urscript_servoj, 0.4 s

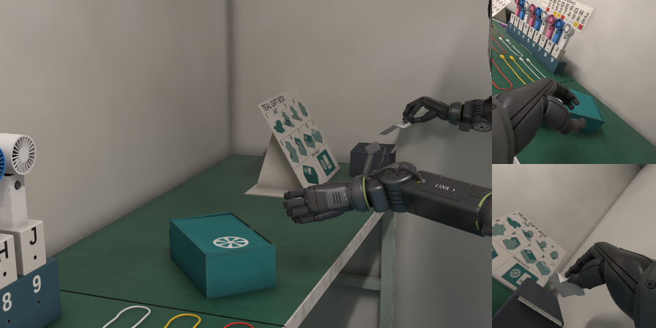R joints -41 47 32 65 5 50 51, 317 -647 960, 82 -5 -56, 56 -4 83, 0, tips 10 37 104, 18 39 104, 3 45 105, -11 40 101, -23 40 91. L joints -13 33 -30 120 -47 -39 150, 458 147 955, 72 -62 -31, -66 -75 0, 26, tips 13 -20 104, 18 -59 105, 4 -58 105, -11 -59 102, -23 -61 91. Torso joints 828. Base. Camera 166 1533 1369, 26 -93 -24, -96 -27 -1
servoj([-0.7100, 0.8164, 0.5668, 1.1312, 0.0895, 0.8791, 0.8981]) # right
rq_move(255) # right
set_thumb([0.010, 0.037, 0.104]) # right
set_index([0.018, 0.039, 0.104]) # right
set_middle([0.003, 0.045, 0.105]) # right
set_ring([-0.011, 0.040, 0.101]) # right
set_little([-0.023, 0.040, 0.091]) # right
servoj([-0.2312, 0.5704, -0.5251, 2.0901, -0.8145, -0.6849, 2.6152]) # left
rq_move(173) # left
set_thumb([0.013, -0.020, 0.104]) # left
set_index([0.018, -0.059, 0.105]) # left
set_middle([0.004, -0.058, 0.105]) # left
set_ring([-0.011, -0.059, 0.102]) # left
set_little([-0.023, -0.061, 0.091]) # left
set_torso([0.828])
set_base([0.000, 0.000, 0.0000])

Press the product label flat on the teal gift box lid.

servoj([-0.7136, 0.8159, 0.5712, 1.1354, 0.0916, 0.8809, 0.8995]) # right
set_thumb([0.016, 0.042, 0.103]) # right
set_index([0.017, 0.038, 0.104]) # right
set_middle([0.003, 0.042, 0.104]) # right
set_ring([-0.011, 0.041, 0.101]) # right
rq_move(172) # left
set_thumb([0.013, -0.020, 0.105]) # left
set_index([0.018, -0.060, 0.105]) # left
set_middle([0.004, -0.059, 0.105]) # left
set_little([-0.023, -0.062, 0.091]) # left
set_base([0.000, 0.000, -0.0004])
